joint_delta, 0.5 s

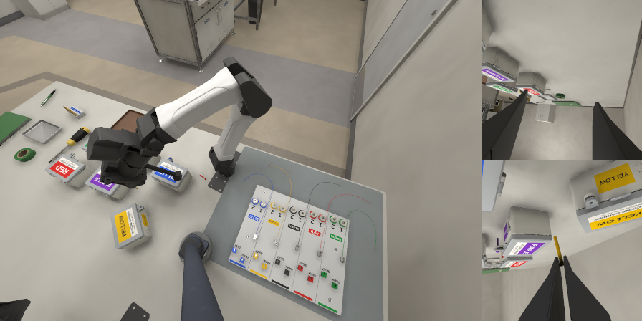R joints 52 -26 133 26 95 5, 256 -66 134, 52 53 -67, -71 71 1, 6. L joints -1 -48 125 61 73 -21, 240 268 185, 63 -28 -72, 43 90 2, 75. Camera -130 -58 627, 22 -43 -88, -89 -46 0

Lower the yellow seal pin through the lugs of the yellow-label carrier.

R565486603338482549494
